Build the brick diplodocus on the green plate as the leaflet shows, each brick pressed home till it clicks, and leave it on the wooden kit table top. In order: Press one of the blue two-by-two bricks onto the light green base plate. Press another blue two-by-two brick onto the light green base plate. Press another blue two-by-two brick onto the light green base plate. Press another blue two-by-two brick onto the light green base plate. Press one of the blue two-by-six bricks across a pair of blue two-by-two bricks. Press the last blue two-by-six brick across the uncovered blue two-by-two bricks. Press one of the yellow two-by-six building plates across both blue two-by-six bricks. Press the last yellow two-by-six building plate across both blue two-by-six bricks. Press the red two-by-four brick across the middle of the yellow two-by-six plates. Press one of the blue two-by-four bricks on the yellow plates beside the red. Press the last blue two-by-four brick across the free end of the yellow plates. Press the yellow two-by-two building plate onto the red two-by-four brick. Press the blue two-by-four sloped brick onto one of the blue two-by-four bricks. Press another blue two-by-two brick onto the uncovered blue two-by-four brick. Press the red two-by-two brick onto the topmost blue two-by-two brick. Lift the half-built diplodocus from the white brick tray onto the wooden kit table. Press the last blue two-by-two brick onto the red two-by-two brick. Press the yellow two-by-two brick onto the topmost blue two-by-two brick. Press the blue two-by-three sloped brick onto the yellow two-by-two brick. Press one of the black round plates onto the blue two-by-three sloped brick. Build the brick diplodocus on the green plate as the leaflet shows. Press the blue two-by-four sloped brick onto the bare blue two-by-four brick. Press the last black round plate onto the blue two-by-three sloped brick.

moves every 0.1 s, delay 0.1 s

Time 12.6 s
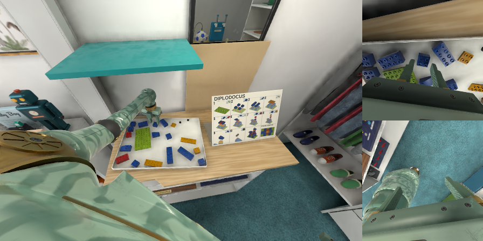C547 R598664232501600501586500448110e543614184 L455652386500600500597500476041e431588319 E531547

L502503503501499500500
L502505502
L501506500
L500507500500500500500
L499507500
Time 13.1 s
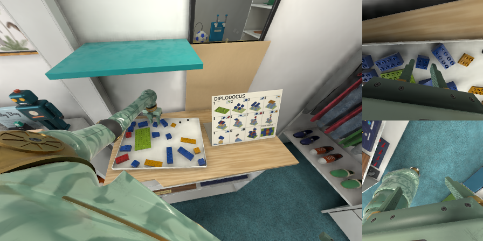C547 R598664232501600501586500448110e543614184 L455655387500600500597500477041e433589319 E531547

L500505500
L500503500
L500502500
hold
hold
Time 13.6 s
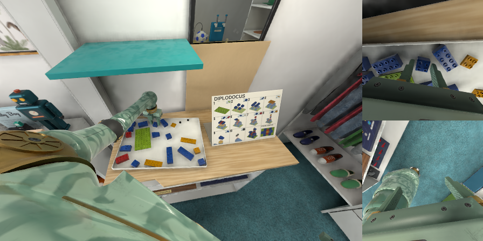C547 R598664232501600501586500448110e543614184 L455657387500600500597500477041e434589319 E531547

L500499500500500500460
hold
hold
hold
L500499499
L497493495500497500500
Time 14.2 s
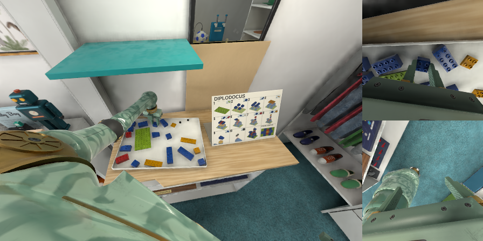C547 R598664232501600501586500448110e543614184 L455657387500600500597500477030e434589319 E531547

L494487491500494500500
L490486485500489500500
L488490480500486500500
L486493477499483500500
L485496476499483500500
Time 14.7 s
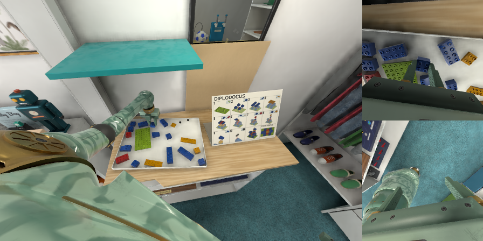C547 R598664232501600501586500448110e543614184 L451652380500600501600500493030e422592312 E531547

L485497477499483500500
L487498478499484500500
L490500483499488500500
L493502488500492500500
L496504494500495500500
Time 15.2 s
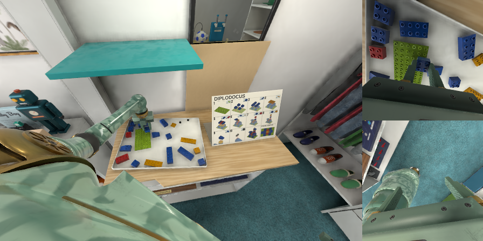C547 R598664232501600501586500448110e543614184 L445651370499600500598500520030e413593305 E531547

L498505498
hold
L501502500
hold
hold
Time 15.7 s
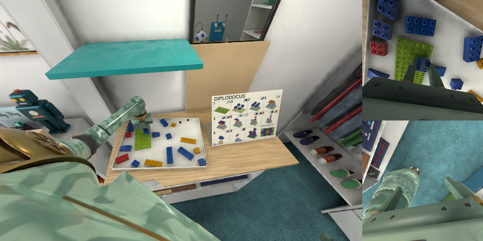C547 R598664232501600501586500448110e543614184 L444653369499600500597500523030e413593304 E531547

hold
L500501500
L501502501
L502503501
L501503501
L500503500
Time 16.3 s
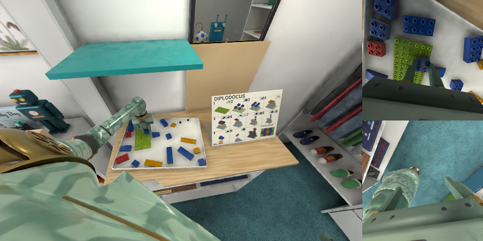C547 R598664232501600501586500448110e543614184 L445654369499600500597500523030e414594304 E531547

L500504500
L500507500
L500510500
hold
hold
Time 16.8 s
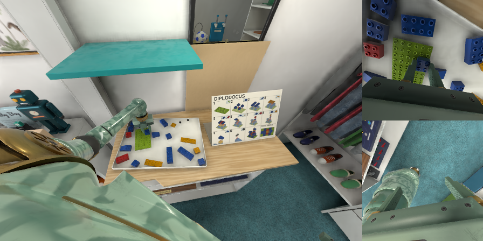C547 R598664232501600501586500448110e542614185 L445656370500600500597500523030e414594305 E531547

hold
L499503499500501500500
L499499499500501500510
L500498499500500500509
hold
L500499499
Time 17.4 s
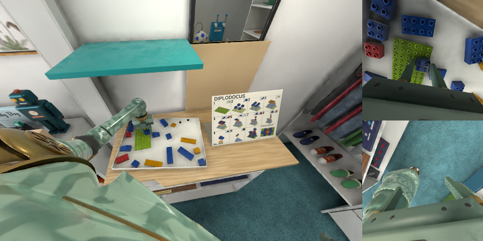C547 R598664232501600501586500448110e543614184 L445655369500600500597500523039e414594304 E531547

L500498500
L498489500
L496479501500501500500
L485472503500502500500
L473473506500504500500
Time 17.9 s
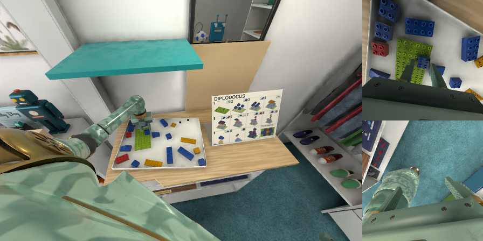C547 R598664232501600501586500448110e543614184 L442648370500600501598500521039e410591305 E531547

L461488509500505500500e485489499
L455504510499506500495e491495498
L455515510499506500500e495497498
L459517509500505500500
L468515507501504500500
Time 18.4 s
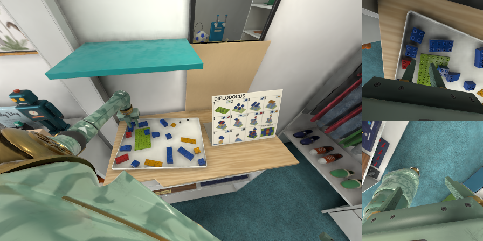C547 R598664232501600501586500448110e543614184 L421649374500600500599500512034e405587304 E531547

L478512505501503501500
L489507503
hold
L500500500500500500500
L500499499
hold
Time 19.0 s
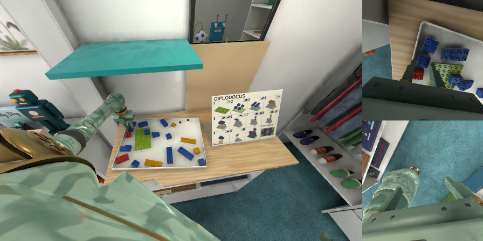C547 R598664232501600501586500448110e543614184 L415652376500600500600500509034e406587305 E531547

hold
L501502501
L502503502
L502505502
L501505500
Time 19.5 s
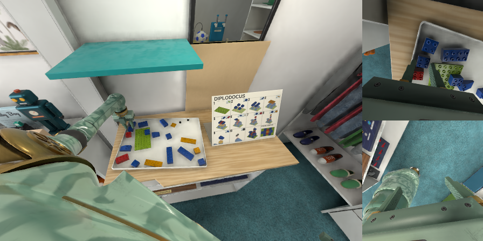C547 R598664232501600501586500448110e543614184 L415653376500600500600500509034e407587306 E531547

L500504499
L500503499
hold
hold
hold
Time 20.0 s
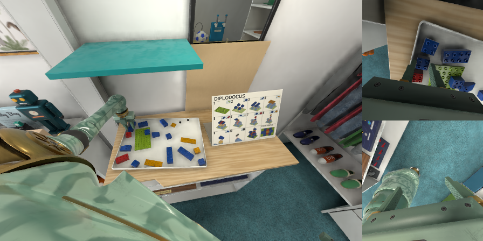C547 R598664232501600501586500448110e543614184 L415655376500600500600500509034e407588306 E531547

L499499500500501500466
hold
L500500500500500500500
hold
L501495499
